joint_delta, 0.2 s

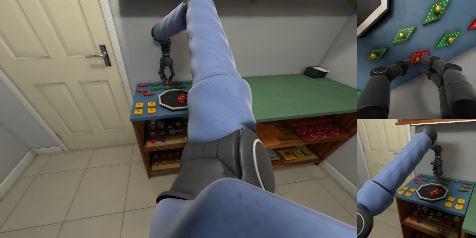R joints -39 126 -6 58 -58 49 86, 645 -993 832, 0 0 -100, 100 -2 0, 19, tips 0 -21 177, 15 20 178, -15 20 178. Torso joints 444. Base. Head -64 39. Camera 93 -86 1270, 34 -69 -64, -90 -44 0

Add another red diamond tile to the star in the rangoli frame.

R500496505500502493507500t500500500i500500500m500500500 B500500500
